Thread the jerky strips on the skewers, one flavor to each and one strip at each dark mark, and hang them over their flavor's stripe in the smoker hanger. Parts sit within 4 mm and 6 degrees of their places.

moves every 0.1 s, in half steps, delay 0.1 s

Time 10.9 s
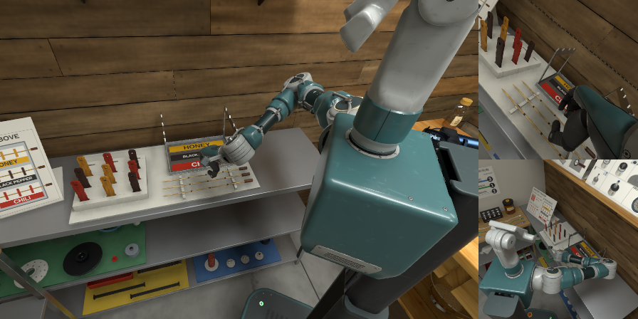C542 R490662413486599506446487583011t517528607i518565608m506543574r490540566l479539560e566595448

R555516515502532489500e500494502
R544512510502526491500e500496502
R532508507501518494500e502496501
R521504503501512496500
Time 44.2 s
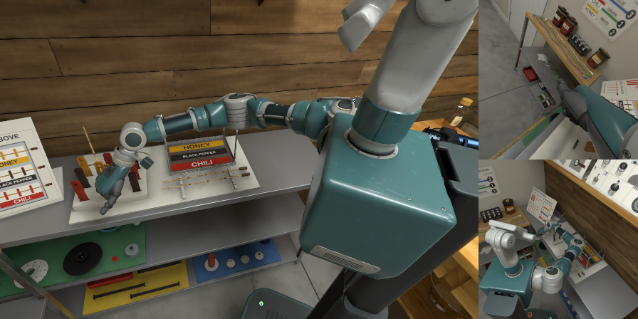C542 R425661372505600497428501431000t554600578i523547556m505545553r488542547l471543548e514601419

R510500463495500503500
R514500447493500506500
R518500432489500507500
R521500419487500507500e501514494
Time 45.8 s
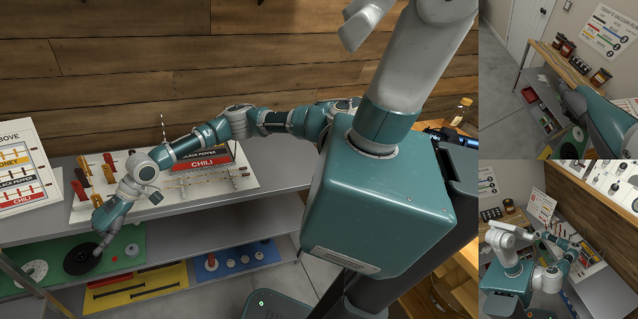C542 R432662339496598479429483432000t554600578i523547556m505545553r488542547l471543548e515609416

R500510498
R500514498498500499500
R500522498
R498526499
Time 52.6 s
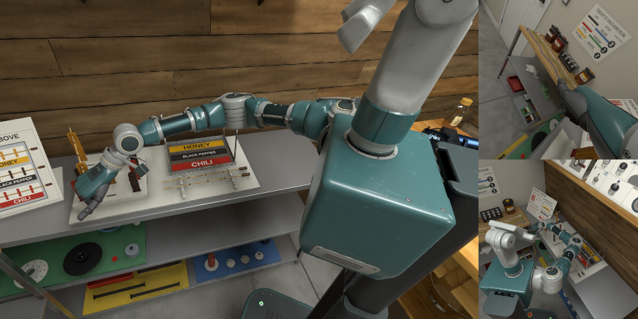C542 R417649359484599494432485429000t554600578i523547556m505545553r488542547l471543548e512599418

R509454486505498505500
R518464471505496503500
R527478457505496503500
R533488443502496501500
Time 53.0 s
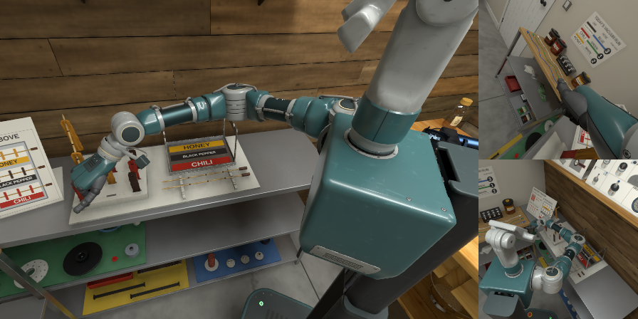C542 R418640357481598497433484427000t554600578i523547556m505545553r488542547l471543548e512594420

R537494433502496501500
R538496429500494500500
R538498429500494500500
R539500431502494500500
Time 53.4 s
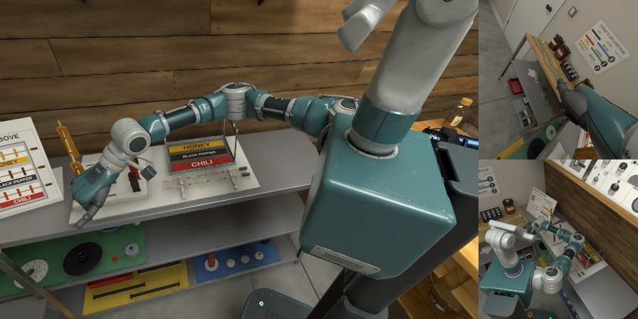C542 R425638345480598497436485425000t554600578i523547556m505545553r488542547l471543548e511593419

R539498433502494501500e488500484
R542498436502494501500e488498486
R548498445502492500500e494500491
R559502463502490500500e503502503
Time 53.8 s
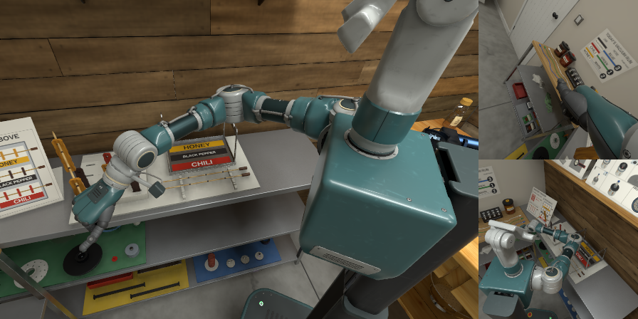C542 R433638332479598497439485422000t554600578i523547556m505545553r488542547l471543548e509593416

R570506485504486499500
R584512515506480499500
R595512537507476496500
R605514561507474496500
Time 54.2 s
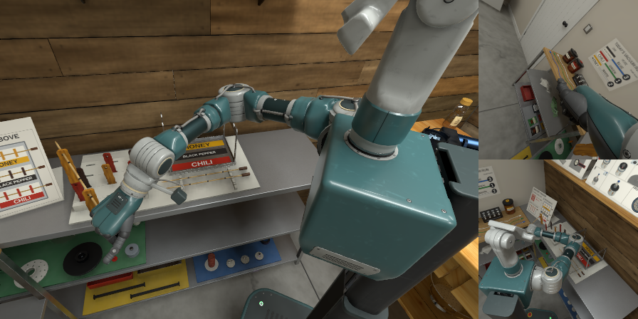C542 R447639328480598497447487416000t554600578i523547556m505545553r488542547l471543548e512594420

R609514577509470496500
R608514587509468494500e591476577
R604512590511468493500
R599512593511470493500
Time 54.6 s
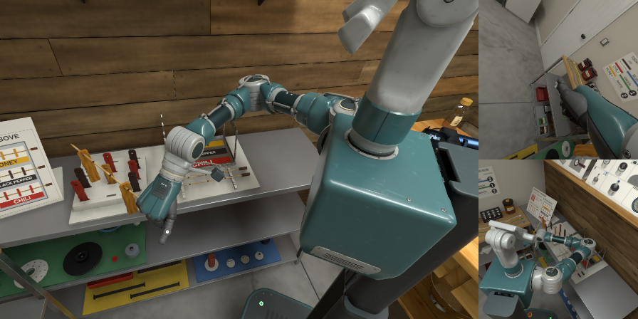C542 R471642346484599499467494406000t554600578i523547556m505545553r488542547l471543548e533590438

R595510596509468496500
R590508600509468496500
R586504601511468493500
R580502602511470493500
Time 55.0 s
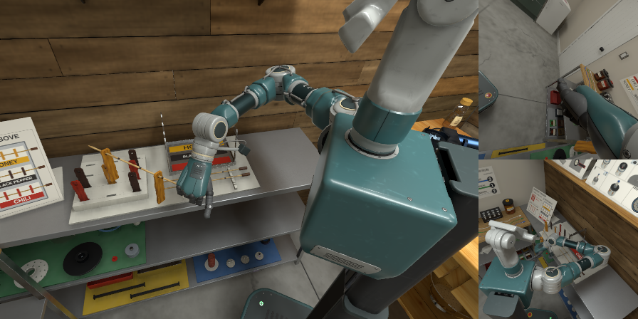C542 R488644363486599502486500401000t554600578i523547556m505545553r488542547l471543548e550588446

R575502605509470494500e602472521
R573504608509470496500
R572506612511470495500
R573508616511472495500
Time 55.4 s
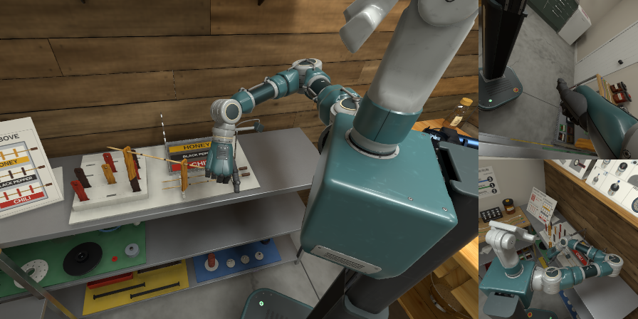C542 R504645385488599506507507400000t554600578i523547556m505545553r488542547l471543548e571583450

R574510620511476495500
R577512623511478495500
R580516625514478497500
R582518626514480497500
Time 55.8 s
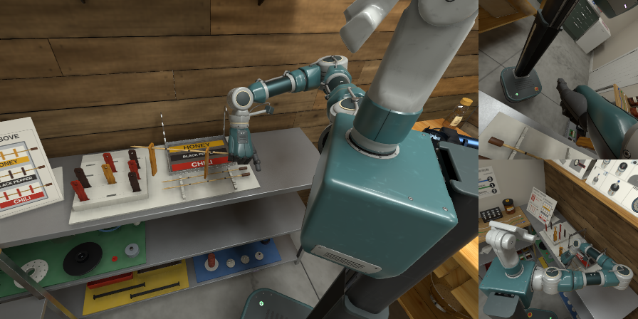C542 R519647409490599511525513404000t554600578i523547556m505545553r488542547l471543548e590579450

R582518628514480497500
R580516627514480497500
R575514622512482497500
R564512604510486498500
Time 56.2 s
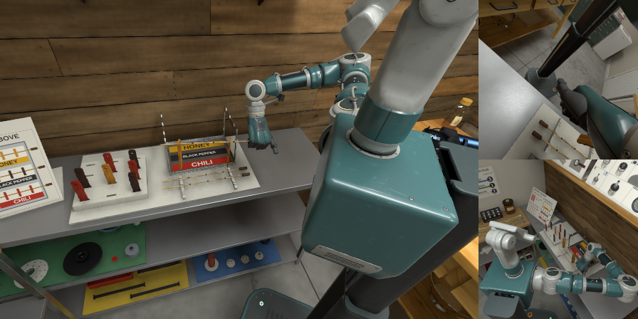C542 R536651435489598518539520410000t554600578i523547556m505545553r488542547l471543548e605574446

R551508584510488498500
R534504558508490498500
R521502534
R510500514502498500500
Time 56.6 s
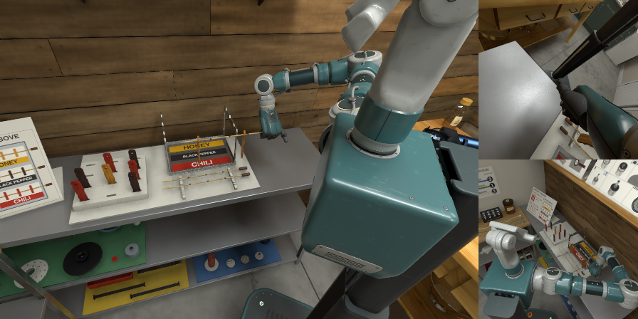C542 R547653453489597522547524415000t554600578i523547556m505545553r488542547l471543548e610572443

hold
R501498498502500500500
hold
hold
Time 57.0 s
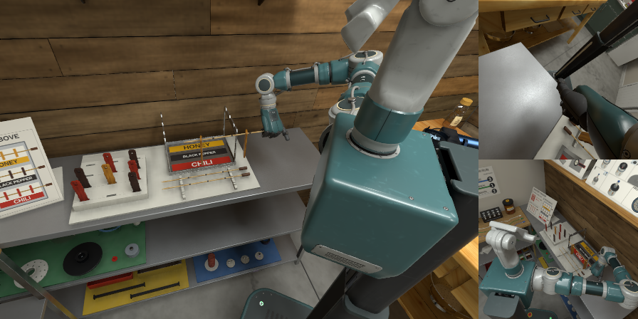C542 R548653455489597523548525416000t554600578i523547556m505545553r488542547l471543548e610572443

R500500500
R497502505
R494504510499500502500
R491506514
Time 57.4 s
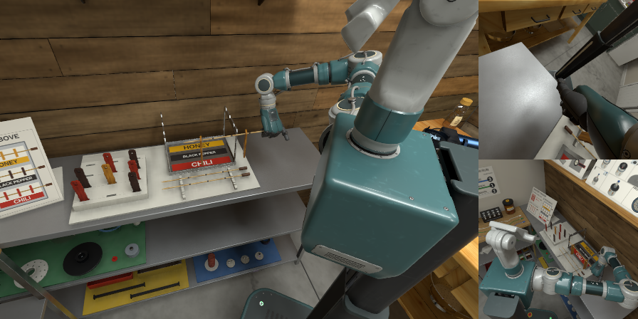C542 R548653456489597523548525416000t554600578i523547556m505545553r488542547l471543548e610572443

R489506521
R487504530500502502500
R485502541
R484500545
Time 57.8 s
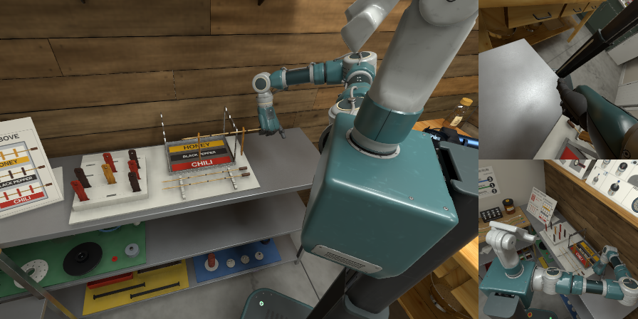C542 R545655462489597522547525415000t554600578i523547556m505545553r488542547l471543548e607573445

R481498533
R479498515
R480498501
R482498494
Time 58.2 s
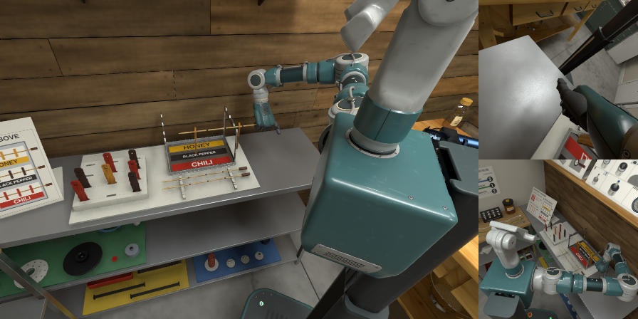C542 R541655468489597522547525415000t554600578i523547556m505545553r488542547l471543548e602576447

R484498492
R484498492
R486498495
R493498496
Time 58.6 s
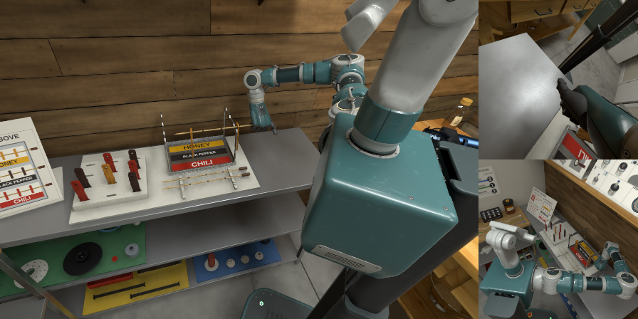C542 R538655467489597522547525415000t554600578i523547556m505545553r488542547l471543548e599577447

R497498497
hold
hold
hold
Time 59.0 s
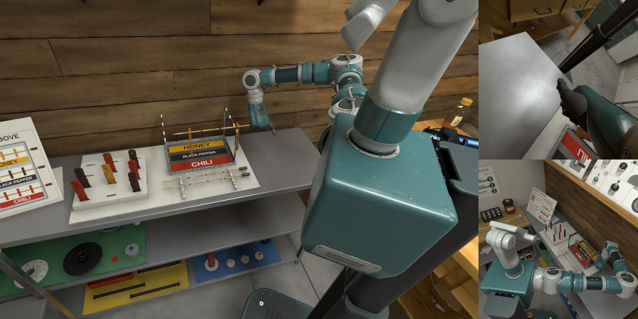C542 R537655467489597523547525415000t554600578i523547556m505545553r488542547l471543548e598577448

R503498497
R505498495
R508498492
R512498489
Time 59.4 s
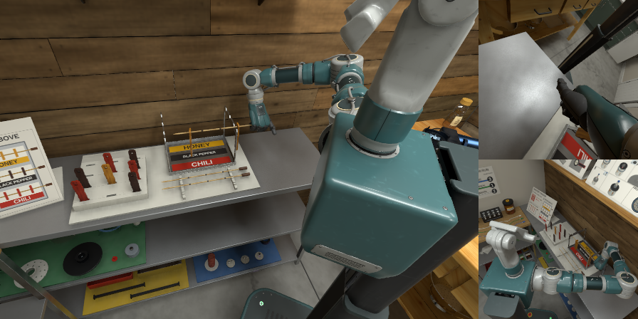C542 R537655467488597523547525415000t554600578i523547556m505545553r488542547l471543548e599577448

R519498477
R524498463
R533498459
R541498465
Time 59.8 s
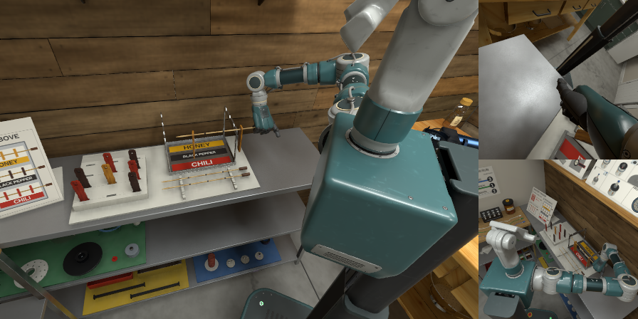C542 R541655462488597523547526415000t554600578i523547556m505545553r488542547l471543548e602575446

R555500481498504500500
R565500495
R571500503498506500500
R571498503500506500500
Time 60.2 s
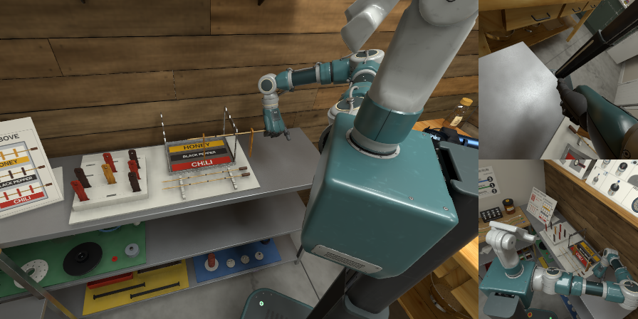C542 R552655459489597522545525414000t554600578i523547556m505545553r488542547l471543548e611571443

R571498503500506500500
R571498503500504500500
R571498505500504500500e542484471
R571498505500506500500e542484469
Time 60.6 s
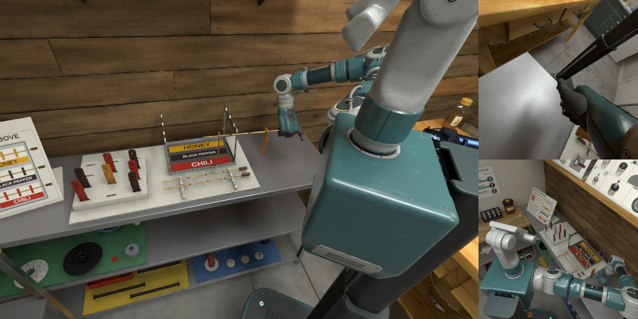C542 R567655460490597523542525413000t554600578i523547556m505545553r488542547l471543548e620565437

R571498505500506500500
R569500506500506500500
R565498507
R560498508500504500500
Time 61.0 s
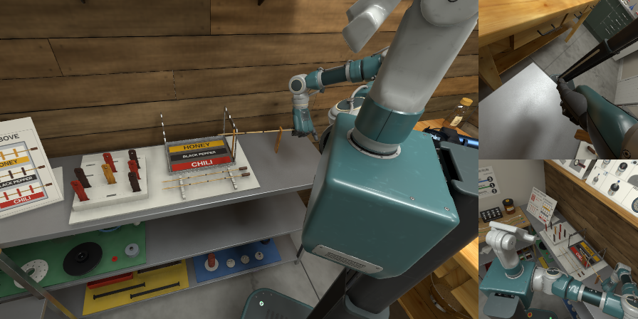C542 R581655462491597523538525411000t554600578i523547556m505545553r488542547l471543548e628562431

R541498515500504500500
R520500524
R502500533
R490500535
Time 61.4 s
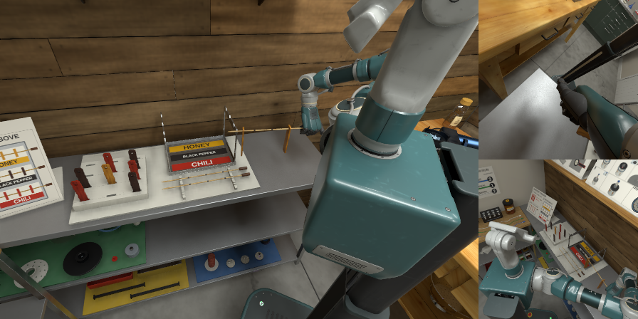C542 R589654466491597523537525410000t554600578i523547556m505545553r488542547l471543548e631560428

R481498531
R475498525500498500500
R469498516500496500500
R463498509502496501500
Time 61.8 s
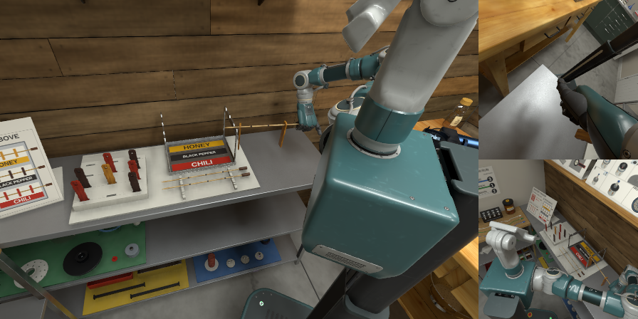C542 R585654472491597523537525411000t554600578i523547556m505545553r488542547l471543548e627562432

R457498502502496501500
R450498498500494500500
R448498496500494500500
R448500496500494500500
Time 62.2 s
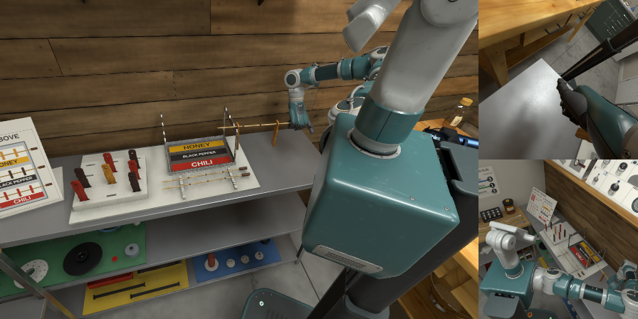C542 R576654473490597523541525412000t554600578i523547556m505545553r488542547l471543548e623565436

R450498496500494500500
R450498496500494500500
R447498494500494502500
R447500494
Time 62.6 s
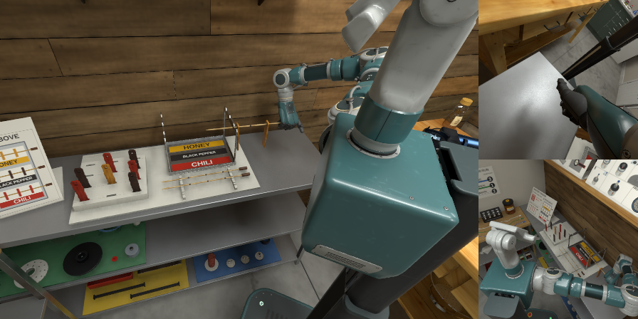C542 R566654473489597523544525414000t554600578i523547556m505545553r488542547l471543548e617568440

R452500495500496500500
R456498496500496500500
R468498495
R482498494500498502500
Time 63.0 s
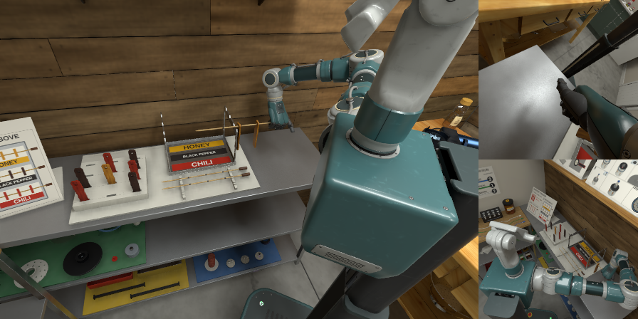C542 R556655473489597522547525415000t554600578i523547556m505545553r488542547l471543548e611571443

R492498494
R495498495
hold
R499498496
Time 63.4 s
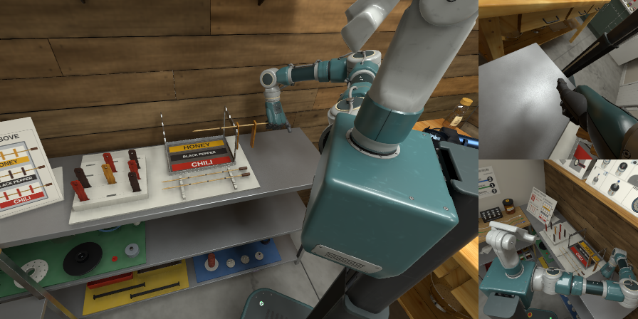C542 R554655472488597522547525415000t554600578i523547556m505545553r488542547l471543548e609572444

hold
hold
hold
R503498497
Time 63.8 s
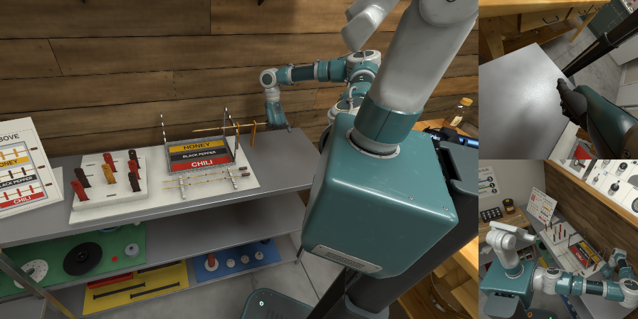C542 R553655472488597522547525415000t554600578i523547556m505545553r488542547l471543548e609572444

R507498494
R510498491
R515498484
R518496471
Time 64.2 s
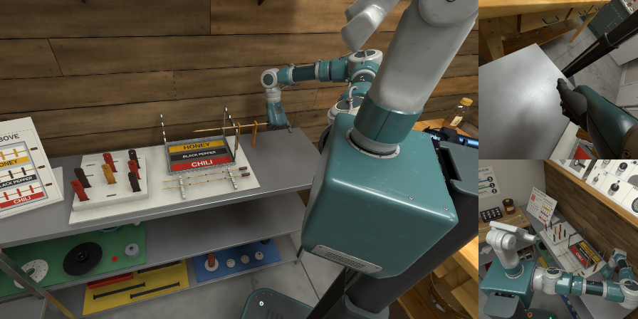C542 R555655471488597522547525415000t554600578i523547556m505545553r488542547l471543548e610571443

R518494456
R512492448498502499500
R498490443
R473490439494506499500
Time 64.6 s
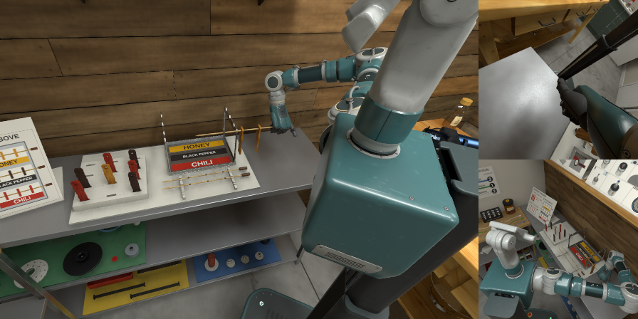C542 R557653461489597522546524415000t554600578i523547556m505545553r488542547l471543548e615569441

R452488436491508498500
R436488433491508498500
R435486434491508498500
R434486432491510498500
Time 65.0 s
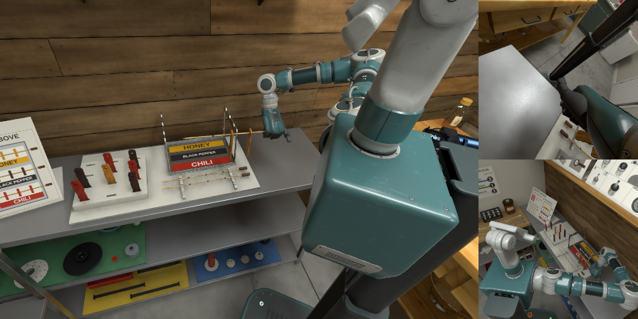C542 R548652450491598518542520412000t554600578i523547556m505545553r488542547l471543548e611570443

R436486431489510498500
R437488429489510498500
R440488424489512498500
R444492415491516498500
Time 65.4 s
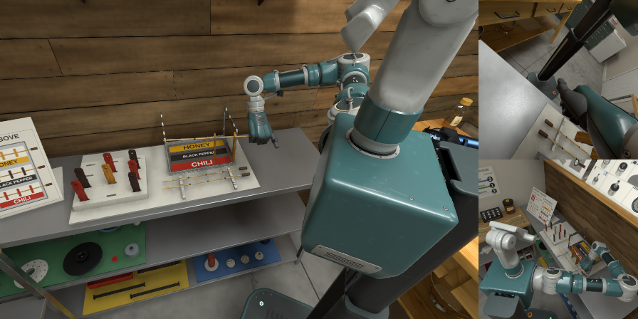C542 R534649436494599512536513408000t554600578i523547556m505545553r488542547l471543548e602575446

R446496404490522500500
R451502390490526500500
R452506380488532503500e463512507
R449510366489538505500e458512506
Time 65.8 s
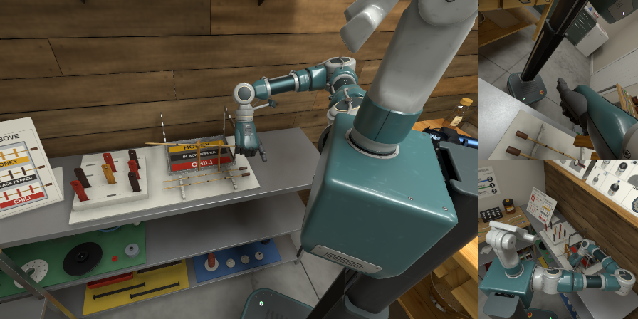C542 R522649412497600505518506402000t554600578i523547556m505545553r488542547l471543548e592580449

R443510357489542505500
R435512351487544505500
R425510350487546505500
R413508352487546505500
